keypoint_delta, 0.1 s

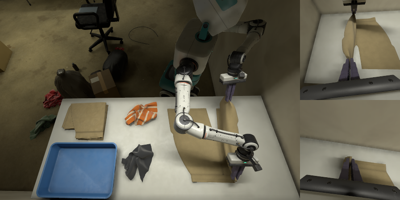R 405 950 37, -1 87 -50, -100 -1 1, 9. L 431 848 456, 5 89 -46, -99 -1 -13, 5. Base. Camera 1869, -5 88 48, 100 5 0

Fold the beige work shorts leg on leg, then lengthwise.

R473498503497496494506496494 L484496502492498496501498495
